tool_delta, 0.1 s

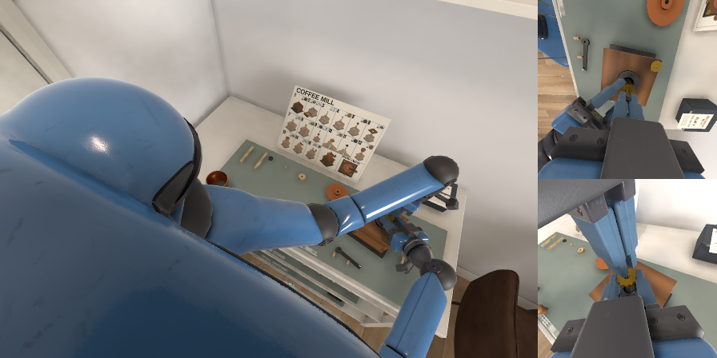R 407 720 305, -8 47 88, 100 1 9, 31. L 407 672 312, 0 100 0, 64 0 77, 7. Base. Camera 882, 0 84 54, 100 0 0

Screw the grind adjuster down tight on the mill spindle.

R501499499499501500490 L500500500500499496493 B500500500
